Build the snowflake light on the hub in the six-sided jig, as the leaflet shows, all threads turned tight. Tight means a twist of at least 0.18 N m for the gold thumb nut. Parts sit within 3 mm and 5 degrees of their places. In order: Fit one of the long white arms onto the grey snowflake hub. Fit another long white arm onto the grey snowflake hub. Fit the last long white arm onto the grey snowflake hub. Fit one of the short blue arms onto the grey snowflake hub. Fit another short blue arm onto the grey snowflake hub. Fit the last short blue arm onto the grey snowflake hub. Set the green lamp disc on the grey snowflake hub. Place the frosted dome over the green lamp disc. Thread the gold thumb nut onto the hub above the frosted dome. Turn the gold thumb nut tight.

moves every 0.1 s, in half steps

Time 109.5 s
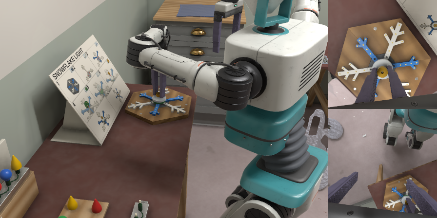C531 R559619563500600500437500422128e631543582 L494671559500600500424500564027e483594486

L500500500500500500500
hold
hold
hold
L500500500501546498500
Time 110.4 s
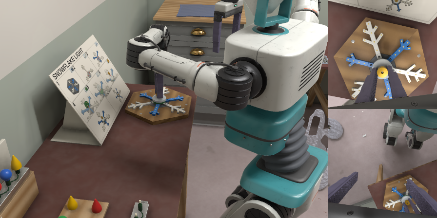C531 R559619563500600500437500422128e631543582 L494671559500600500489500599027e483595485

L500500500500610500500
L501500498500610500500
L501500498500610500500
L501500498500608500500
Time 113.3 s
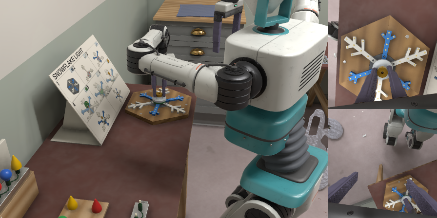C531 R559618563500600500437500422128e631543582 L494671559500600500401500486027e483599485

hold
L500500500
hold
L500500500502494501500
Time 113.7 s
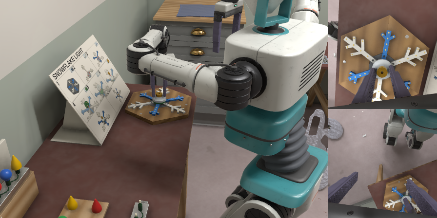C531 R559619563500600500437500422128e631543582 L494671559500600500401500486035e483599485

L500500500500456500500
L500500500500422500465
L502500501500444500500
L500500500500480500500
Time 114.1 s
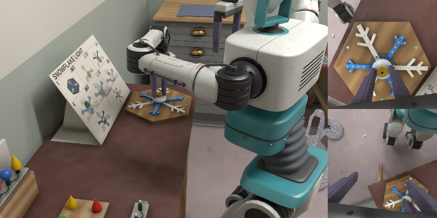C531 R559619563500600500437500422128e631543582 L494671559500600500414500449035e482599485

hold
hold
hold
L498500499500506500500
L498500499500526500500
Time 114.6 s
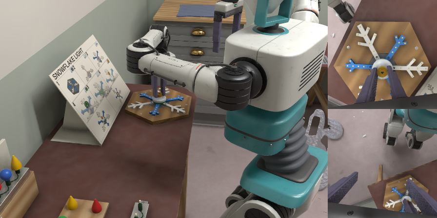C531 R559619563500600500437500422128e631543582 L494671559500600500414500449026e482599485

L498500499500548500500
L499500497500550500500
L499500497499542502500
L498500499499538502500
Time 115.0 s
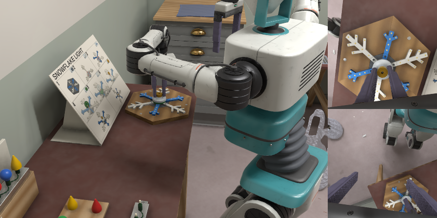C531 R559618563500600500437500422128e631543582 L494671559500600500401500484028e482599485

L499500502500534500500
L499500502500520500500
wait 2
L498500499500500500511
hold
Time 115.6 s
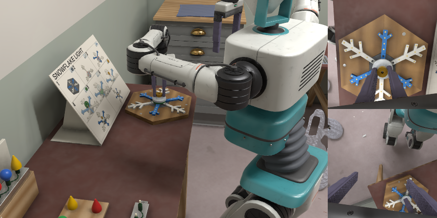C531 R559619563500600500437500422128e631543582 L494671559500600500400500496027e483599485

hold
hold
hold
hold
L502496501
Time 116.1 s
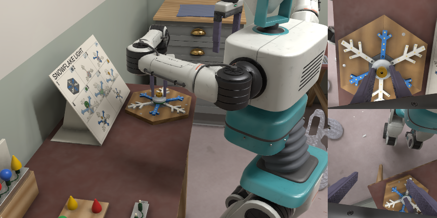C531 R559619563500600500437500422128e631543582 L493671559500600500400500496038e482599485

L502476501
L503448499500500500540
L510418492500500500540
L518400483500500500540
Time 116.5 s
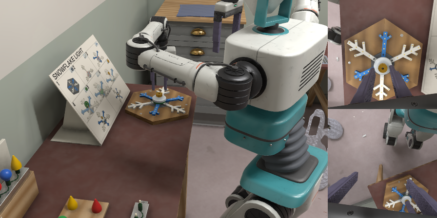C531 R559619563500600500437500422128e631543582 L494663559500600500400500496038e482594484

L530402472500500500540
L538418467500500500534e494450480
L533442471
L523464479
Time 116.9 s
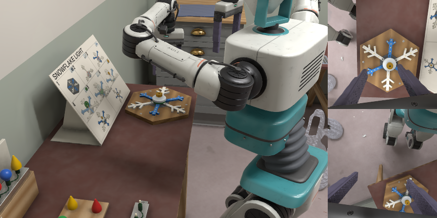C531 R559619563500600500437500422128e631543582 L502642552499600501400499496089e481583480

L512484489
hold
hold
hold
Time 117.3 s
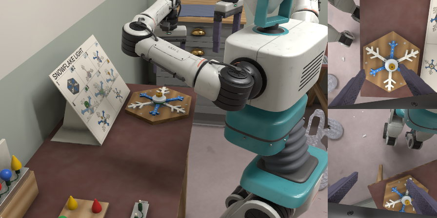C531 R559618563500600500437500422128e631543582 L503640551500600501400500496090e481582480

hold
hold
hold
hold
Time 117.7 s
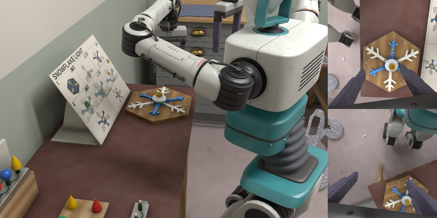C531 R559618563500600500437500422128e631543582 L503640551500600500400500496090e481582480

hold
hold
hold
hold
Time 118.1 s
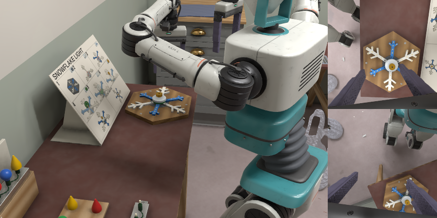C531 R559618563500600500437500422128e631543582 L503640551500600500400500496090e481582480

done
